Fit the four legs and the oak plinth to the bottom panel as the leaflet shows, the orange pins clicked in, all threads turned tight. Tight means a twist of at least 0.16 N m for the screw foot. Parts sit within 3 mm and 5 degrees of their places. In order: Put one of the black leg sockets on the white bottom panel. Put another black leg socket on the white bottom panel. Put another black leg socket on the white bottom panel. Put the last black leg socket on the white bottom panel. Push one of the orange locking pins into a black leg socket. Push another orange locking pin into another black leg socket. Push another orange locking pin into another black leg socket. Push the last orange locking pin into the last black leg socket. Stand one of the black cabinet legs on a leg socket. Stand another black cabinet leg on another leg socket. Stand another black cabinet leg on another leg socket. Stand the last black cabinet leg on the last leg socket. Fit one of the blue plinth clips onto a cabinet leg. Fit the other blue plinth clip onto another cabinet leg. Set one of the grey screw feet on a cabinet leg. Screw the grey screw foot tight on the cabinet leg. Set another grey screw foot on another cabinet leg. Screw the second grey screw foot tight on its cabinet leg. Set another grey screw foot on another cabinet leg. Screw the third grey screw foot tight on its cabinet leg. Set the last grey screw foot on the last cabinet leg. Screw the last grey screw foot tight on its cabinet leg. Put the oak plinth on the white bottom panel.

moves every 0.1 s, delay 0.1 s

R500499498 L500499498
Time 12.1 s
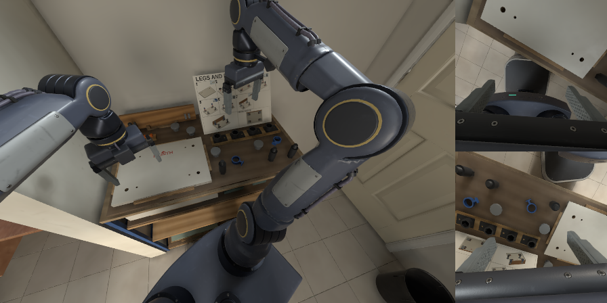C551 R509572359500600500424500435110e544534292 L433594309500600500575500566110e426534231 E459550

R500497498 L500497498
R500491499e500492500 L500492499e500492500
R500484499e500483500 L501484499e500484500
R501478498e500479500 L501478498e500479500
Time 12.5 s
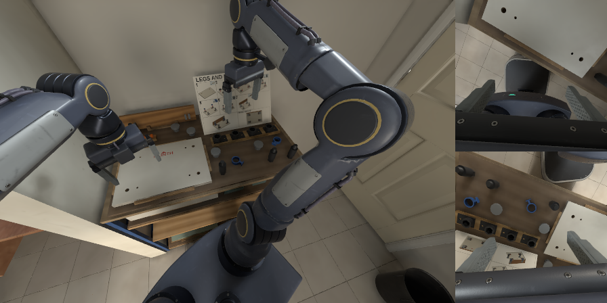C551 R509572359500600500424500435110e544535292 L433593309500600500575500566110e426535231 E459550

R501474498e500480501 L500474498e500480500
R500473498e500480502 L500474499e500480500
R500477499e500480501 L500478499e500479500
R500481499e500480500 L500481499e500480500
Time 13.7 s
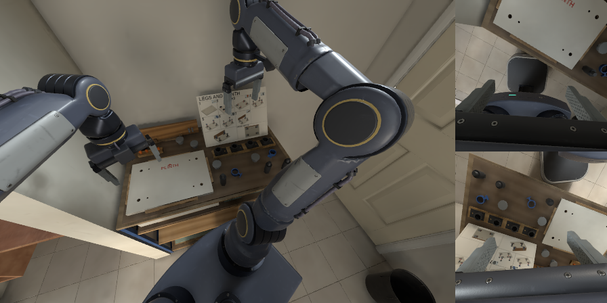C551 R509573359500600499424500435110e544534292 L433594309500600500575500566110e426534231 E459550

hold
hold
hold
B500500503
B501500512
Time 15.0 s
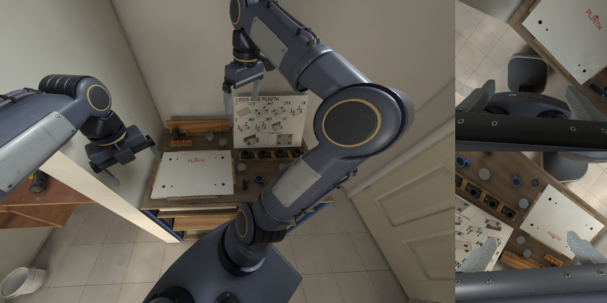C551 R509572359500600499424500435110e544534292 L433594309500600500575500566110e425534231 E459550

B509500572
B508500567
B507500560
B506500550
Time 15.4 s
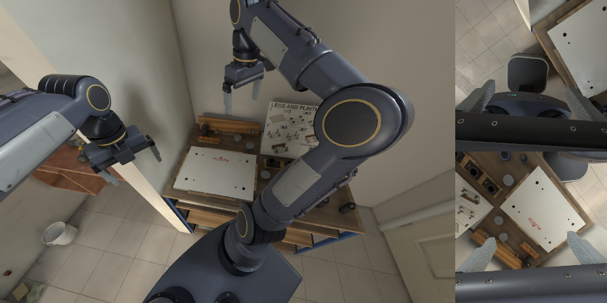C551 R509572359500600499424500435110e543534293 L433594309500600500575500566110e426534230 E459550

B505500539
B503500526
B501499513
hold
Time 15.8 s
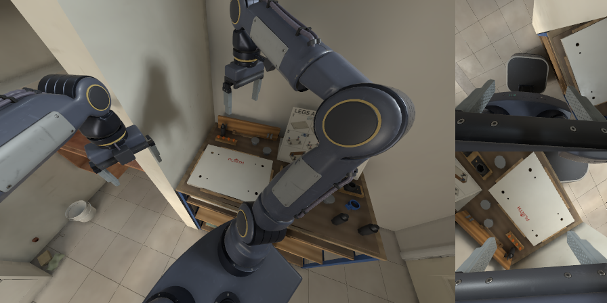C551 R509572359500600499424500435110e544534292 L434594309500600500575500566110e426534231 E459550

hold
hold
hold
E498501
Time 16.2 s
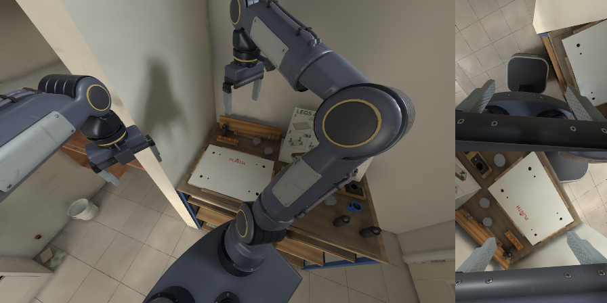C551 R509572359500600500424500435110e544534292 L433594309500600500575500566110e426534231 E459550

E488504
E477507
E476508
hold
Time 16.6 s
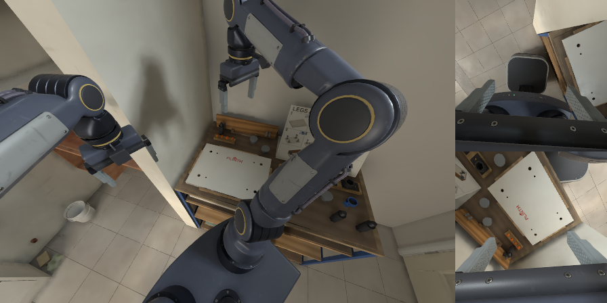C552 R502572360500600500428500430110e540534295 L429593306500600500572500570110e426533227 E456551

hold
hold
hold
hold
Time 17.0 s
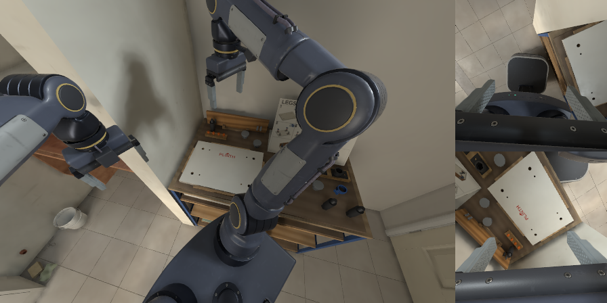C552 R497572360500600500431500428110e538533297 L426593303500600500569500573110e426533225 E454552

hold
R502500498500501500460
R508506495500506500460
R515515492500512500460
R524524489501520500460
R531532486501527500471
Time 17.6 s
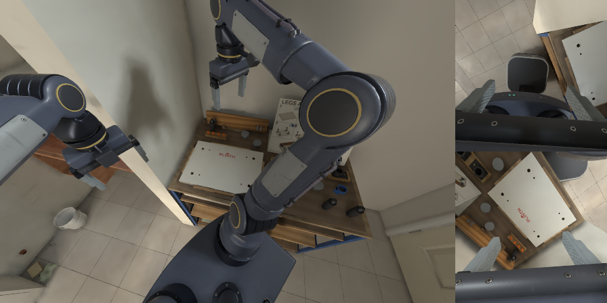C552 R500575358500600499425500434089e539533293 L426593303500600500569500573110e426533225 E454552

R535536484500531500500
R536537484500532500500
R536536485500531500500
R537537485500531500500
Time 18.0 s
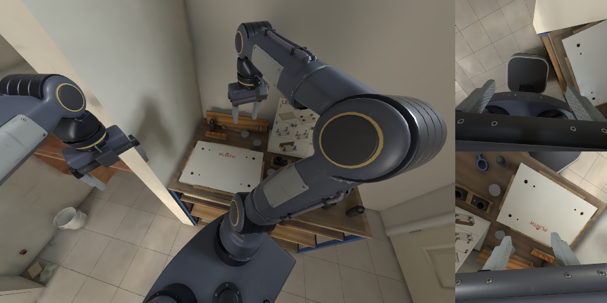C552 R514591353500600500404500473060e539532279 L426593303500600500569500573110e426533225 E454552

R536537485500531500500
R532533486501528500500
R525526488501522499500
R518518491500515499500
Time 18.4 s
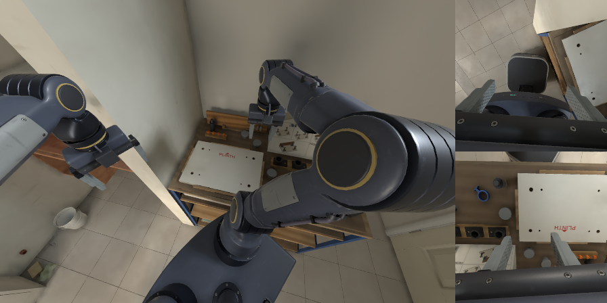C552 R529607347499600500402499518060e535532270 L426593303500600500569500573110e426533225 E454552

R509508496500507500500
R503501498500502500500
hold
R500499499
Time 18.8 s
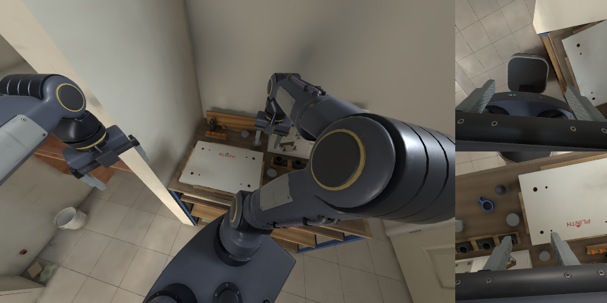C552 R534612345500600500405500532060e534532269 L426593303500600500569500573110e426533225 E454552

hold
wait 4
R511505500500504500500
R524511501500508500500
R537518503500512500500
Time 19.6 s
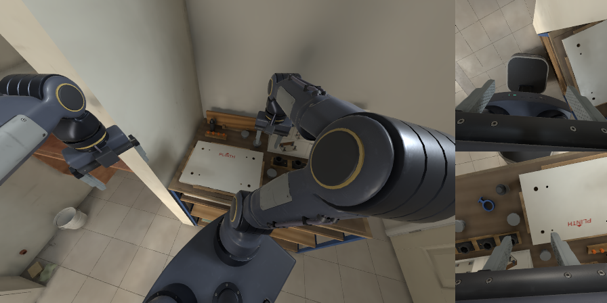C552 R536613345500600500406500534060e533532270 L426593303500600500569500573110e426533225 E454552

R547523505500516500500
R552526505500518500500
R553527505501518499500
R554527505501518499500
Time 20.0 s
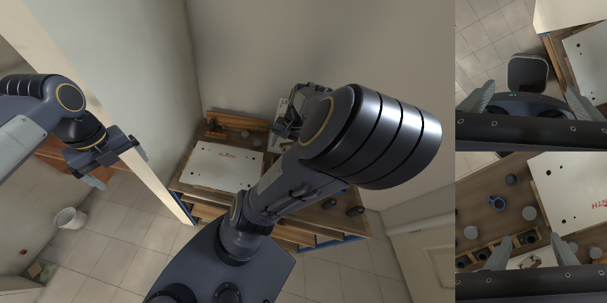C552 R555622348499600500416500554060e532531280 L426593303500600500569500573110e426533225 E454552

R554527506500518499500
R555527506500518499500
R554527505501518500500
R555527505501519500500
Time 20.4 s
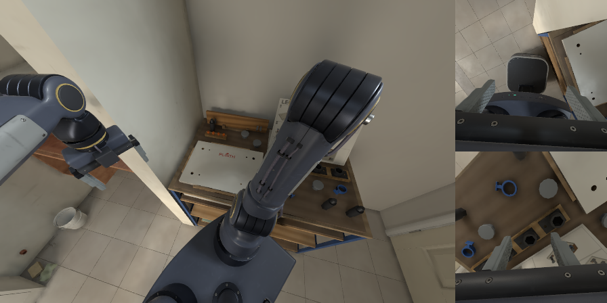C552 R578635350500600499434500575060e535534301 L426593303500600500569500573110e426533225 E454552

R554526506500518499500e523527548
R553526506500518499500
R550525505501517499500
R539520504501513499500
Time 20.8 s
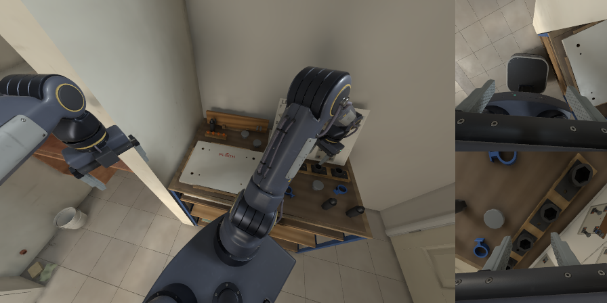C552 R602647353500600499457501590060e544545322 L426593303500600500569500573110e426533224 E454552

R527514502501510500500
R514506501
hold
hold
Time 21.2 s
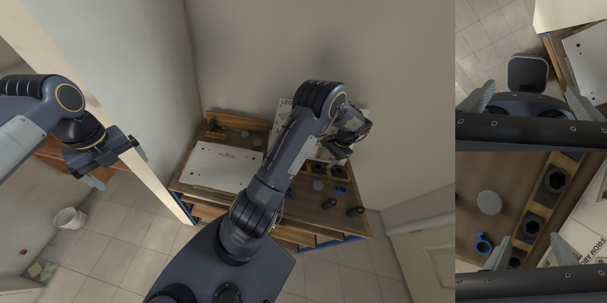C552 R615653354500600500471500596060e552554330 L426593303500600500569500573110e425533224 E454552

hold
R500508500
R500518501500501499500
R500525500
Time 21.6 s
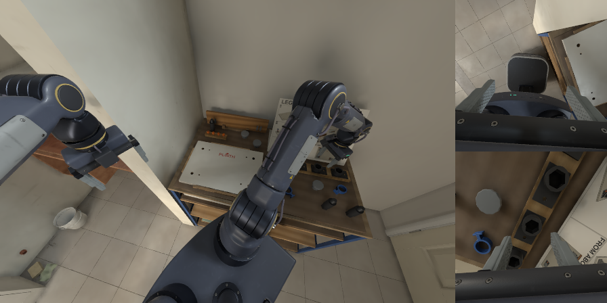C552 R615655355500600500470500596060e552555331 L426593303500600500569500573110e426533225 E454552

R500527500500501500500
R500524499
R500520499
R499516500
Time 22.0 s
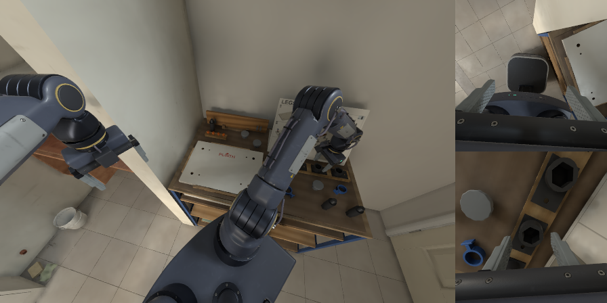C552 R615666355500600499472501596060e555560334 L426593303500600500569500573110e426533224 E454552

R500513499
R500507499
R500502499
hold
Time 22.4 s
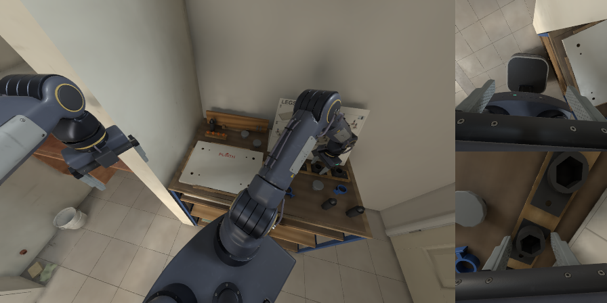C552 R615672355500600500472500596060e557563336 L426593303500600500569500573110e426533224 E454552

R500499498500500500474
hold
R500499499
hold
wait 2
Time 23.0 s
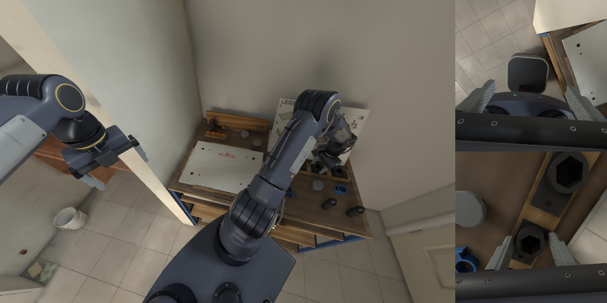C552 R615672355500600500472500596047e557563336 L426593303500600500569500573110e426533224 E454552

hold
hold
R500499499500500500494
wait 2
R500489498
R499479498501499500500
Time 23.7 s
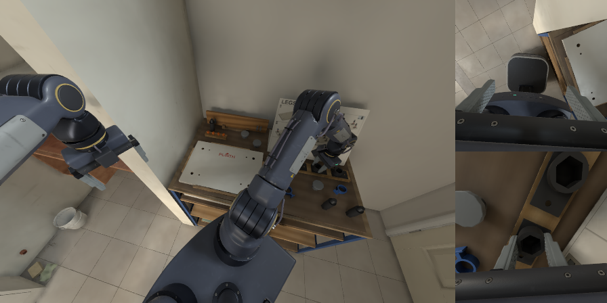C552 R615672355500600499472501596038e557563336 L426593303500600500569500573110e426533224 E454552

R493476499501492500500
R485479500500482500500
R474485501499468500500
R465489501499454500500
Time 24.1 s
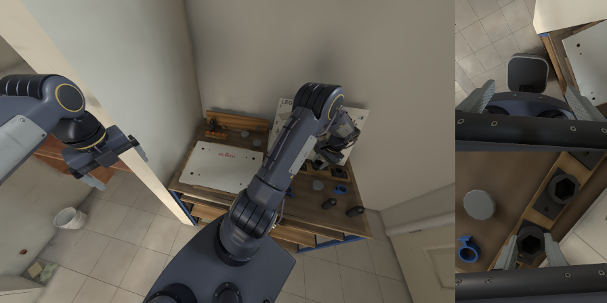C552 R608662355501600500446500584038e551554330 L426593303500600500569500573110e426533224 E454552

R460491501500448500500
R459491501500447500500
R459493501500447500500
R459495501499448500500
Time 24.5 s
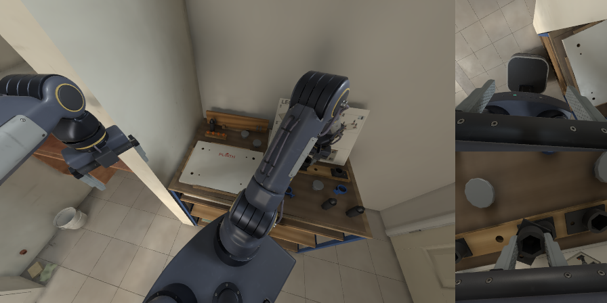C552 R593659356501600500405501530038e547547324 L426593303500600500569500573110e426533225 E454552

R458497501499447500500
R457499502500447501500
R456502502500448501500
R456504502500448500500
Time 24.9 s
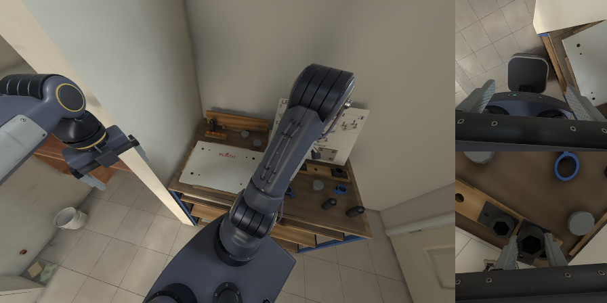C552 R575658357500600500412500452038e542541317 L426593303500600500569500573110e426533225 E454552

R454506503500447500500
R455508503500448500500
R454510503500447500500
R457509503500451500500
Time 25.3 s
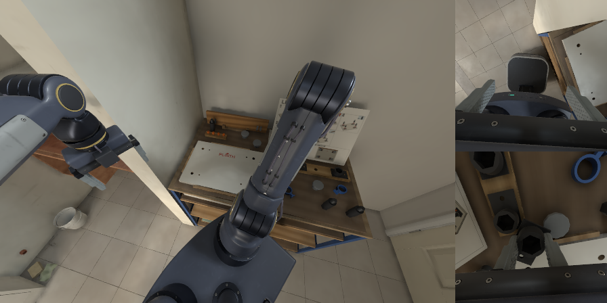C552 R555662359501600500474500404038e539540315 L426593303500600500569500573110e426533225 E454552

R465507502500460500500
R475505500500472500500
R487502499500485501500
R496500499
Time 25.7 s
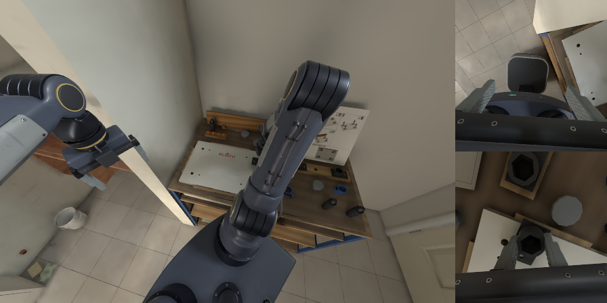C552 R541665360501600500527500404038e539540317 L426593303500600500569500573110e426533225 E454552

R500499499
hold
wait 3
R501498498
hold
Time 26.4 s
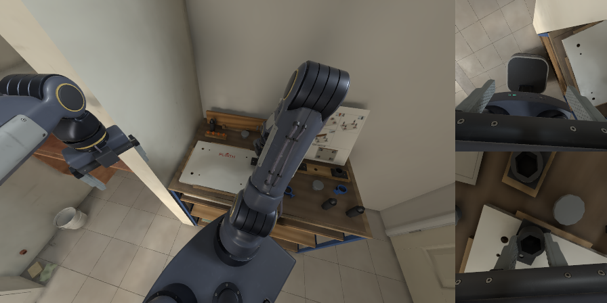C552 R541665360500600500528500404038e539540318 L426593303500600500569500573110e426533225 E454552

R500499498
hold
hold
R494499507
R489500516
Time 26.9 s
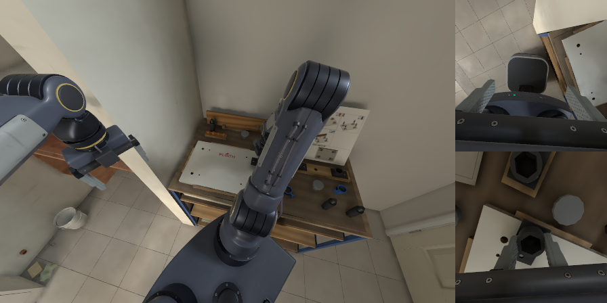C552 R541665360500600500528500404038e539540318 L426593303500600500569500573110e426533225 E454552

R485500522
R485501522
R488503517
R493506510
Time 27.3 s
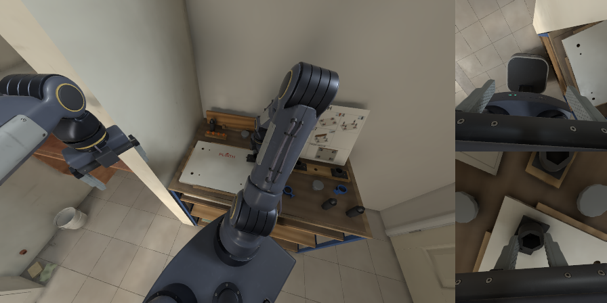C552 R535666370500600500528500404038e538543323 L426593303500600500569500573110e426533224 E454552

R497508504
R499510500
R500510498
R500509498
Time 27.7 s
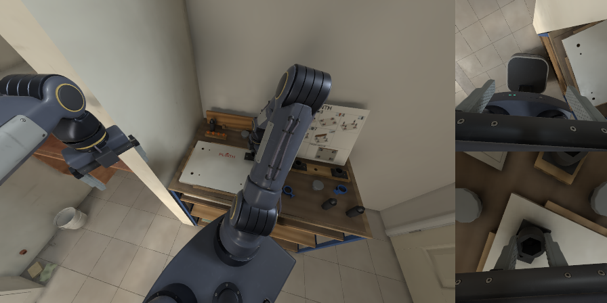C552 R534670372500600500528500404038e538546328 L426593303500600500569500573110e426533224 E454552

R500505498
hold
hold
R500490499
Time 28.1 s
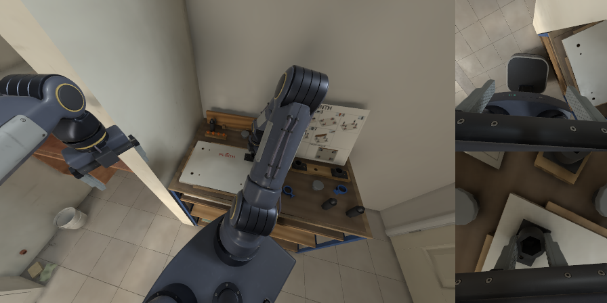C552 R534672372500600500528500404038e538547329 L426593303500600500569500573110e426533224 E454552

R499481498
R492479496
R484484494
R481492494
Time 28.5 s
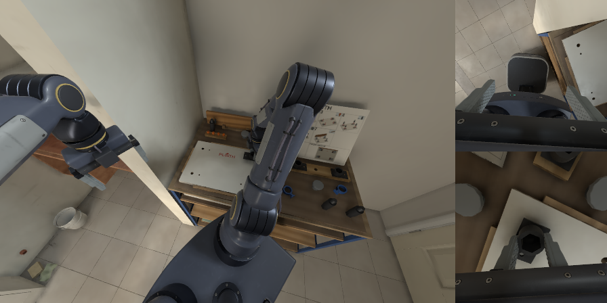C552 R531665371500600500528500404038e537544325 L426593303500600500569500573110e426533224 E454552

R482499495
R489501496
hold
hold
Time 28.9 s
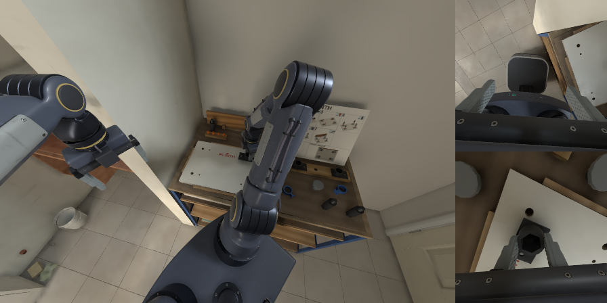C552 R525665369500600500528500404038e536543324 L426593303500600500569500573110e426533224 E454552

hold
R511498502500500499500
R520498504501500498500
R520500504
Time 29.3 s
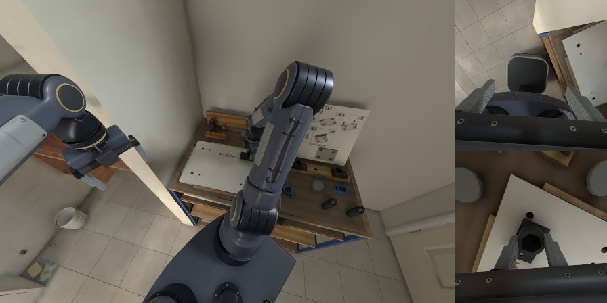C552 R528664370501600500528500404038e536543324 L426593303500600500569500573110e426533224 E454552

R517503503501500499500
R509507502500500499500
R503509500
R500510498
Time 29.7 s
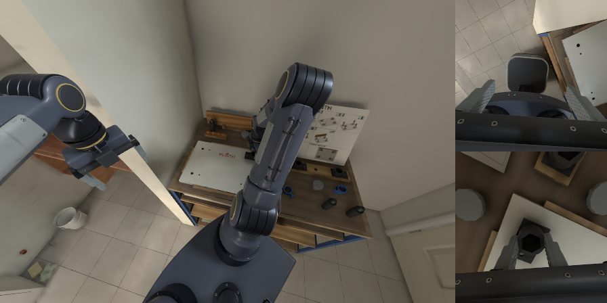C552 R534667372502600500528500404038e537544326 L426593303500600500569500573110e426533225 E454552

R500510498
hold
R501501498
R500500498
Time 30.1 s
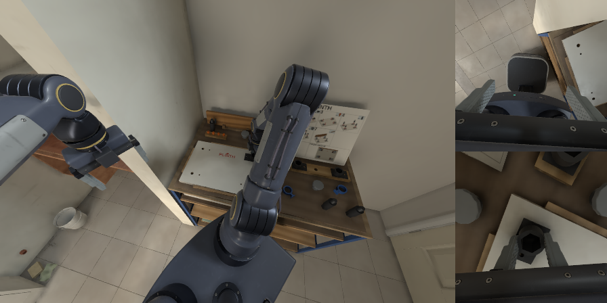C552 R534670372502600500528500404038e537546328 L426593303500600500569500573110e426533224 E454552

hold
R500500498500500500518
hold
hold
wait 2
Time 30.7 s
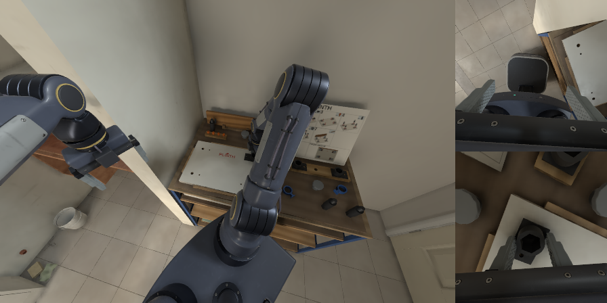C552 R534670372502600500528500404053e537546328 L426593303500600500569500573110e426533224 E454552

R500499499
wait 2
R502489498
R508480497500502500504
R524483494500512501500
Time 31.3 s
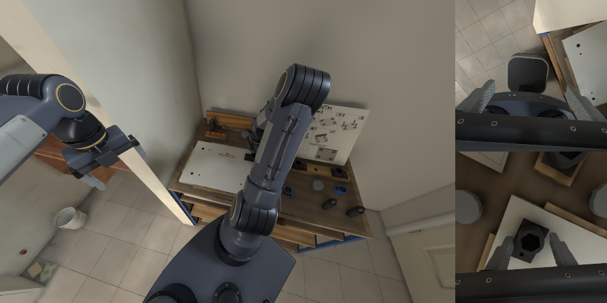C552 R535668372502600500527500404056e537545327 L426593303500600500569500573110e426533224 E454552

R541492492501524502500
R551497491501529502500
R557498490501532502500
R558498489500531502500
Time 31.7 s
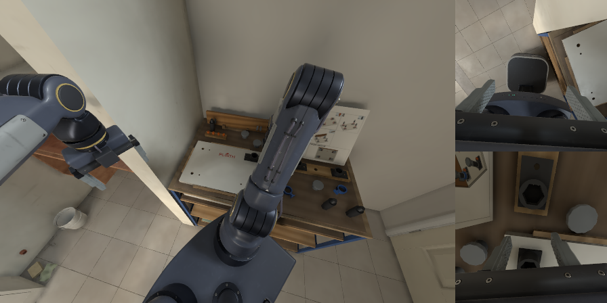C552 R553664369500600501492501400060e540543322 L426593303500600500569500573110e426533224 E454552

R558497488500530502500
R559496487501531502500
R558494486501531502500
R558493486502533502500
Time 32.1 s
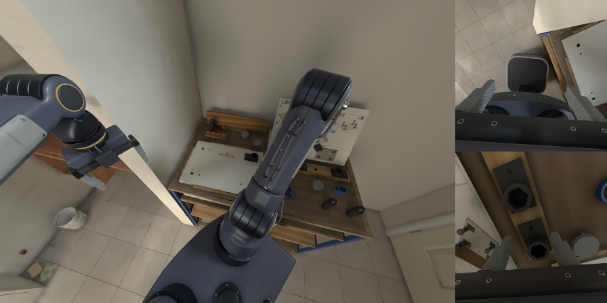C552 R578663364497600502447501415060e546546322 L426593303500600500569500573110e426533224 E454552

R558492486503535501500e518509499
R558490485503535501500
R557489484503534501500
R556488484503534500500
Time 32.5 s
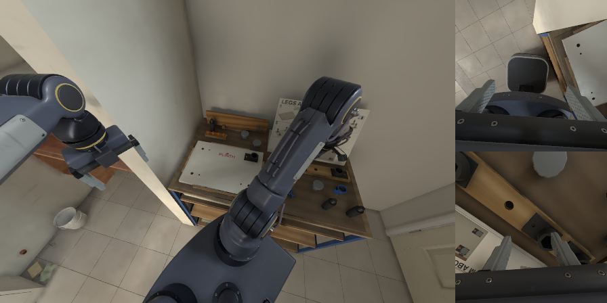C552 R604659358497600508411501454060e553550323 L426593303500600500569500573110e426533224 E454552

R556488484503533500500
R556488483503533501500
R552490484503531501500
R541491487502525500500
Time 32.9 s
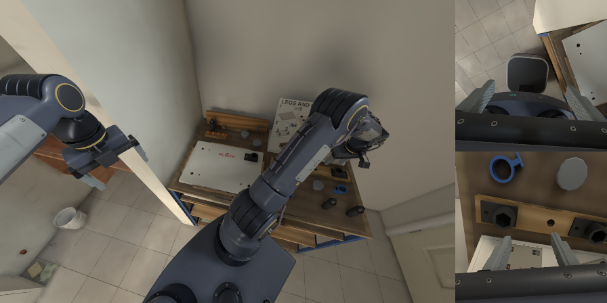C552 R628655352501599512400501502060e562556323 L426593303500600500569500573110e425533224 E454552

R528493491501517500500
R514496496501508500500
hold
hold
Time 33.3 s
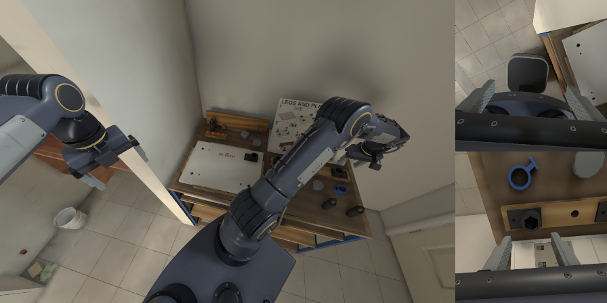C552 R639653349503599514403500524060e568562323 L426593303500600500569500573110e425533224 E454552

R499499499500500499500
hold
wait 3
R499500500
hold
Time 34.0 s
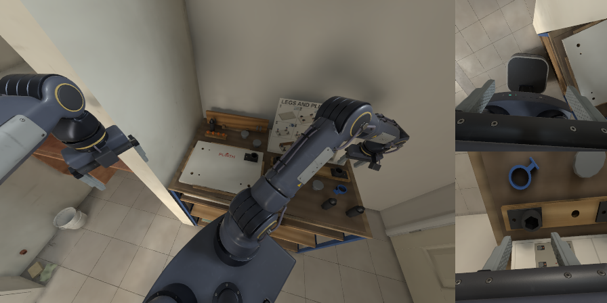C552 R639653349504599514403501524060e567561324 L426593303500600500569500573110e425533224 E454552

hold
hold
R500508500
R500517500
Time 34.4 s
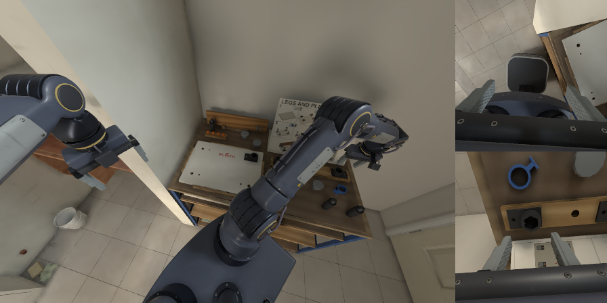C552 R639653349504599514403501524060e567562324 L426593303500600500569500573110e426533224 E454552

R499525500500499501500
R500526500
R500524499
R500519499
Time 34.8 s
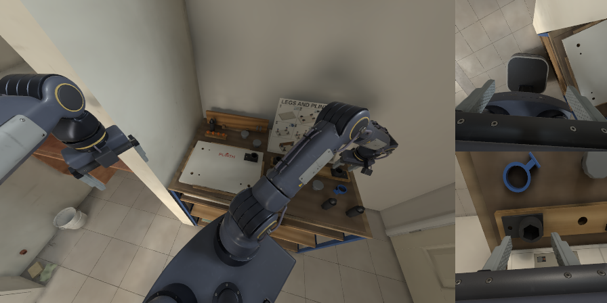C552 R639664349503599513403500523060e571566325 L426593303500600500569500573110e425533224 E454552

R499517499
R499514500
R499508499
hold
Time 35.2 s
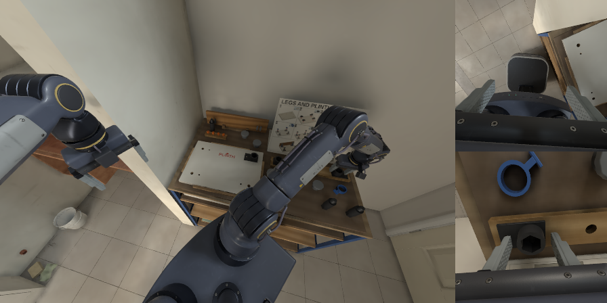C552 R639671349503599513403500523060e573570326 L426593303500600500569500573110e425533224 E454552

R500498499
R500498499500500500474
R500499499
hold
hold
